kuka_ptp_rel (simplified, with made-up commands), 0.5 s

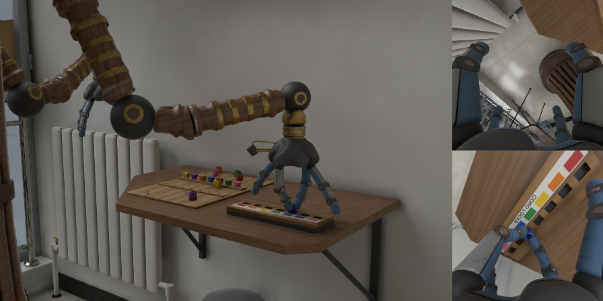R joints 93 22 -45 86 16 -101 -29, 375 -750 51, 0 0 -100, 95 -30 0, 12, tips 0 -14 179, 136 0 165, 0 17 180, -137 0 165. L joints -68 29 66 106 -29 -116 81, 591 85 175, 0 0 -100, 0 -100 0, 195, tips 0 110 179, 110 0 179, 0 -110 179, -110 0 179. Torso joints 519. Camera -939 -1260 432, 87 47 -17, 48 -88 0

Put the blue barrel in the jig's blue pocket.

R: PTP_REL {A1 0.10, A2 -0.23, A3 -0.02, A4 -0.16, A5 -0.17, A6 0.32, A7 -0.16}
R: GRIP(14.9)
R: SET_thumb({thumb_x 0.0, thumb_y -4.3, thumb_z 1.5})
R: SET_middle({middle_x 0.3, middle_y 6.6, middle_z 2.5})
